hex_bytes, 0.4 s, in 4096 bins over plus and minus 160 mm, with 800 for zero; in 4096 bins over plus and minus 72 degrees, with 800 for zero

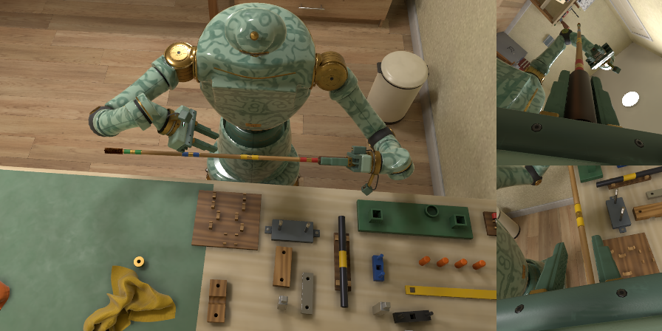R -92 988 589, 79 61 -5, -6 -1 -100, 32. L 222 1055 569, -100 1 6, -5 -83 -56, 25. Base. Camera 1295, 0 89 46, 100 0 0

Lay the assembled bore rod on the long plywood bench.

7FF7F99CE7FF7FF7F7B588227FF887800800800FFF800800800
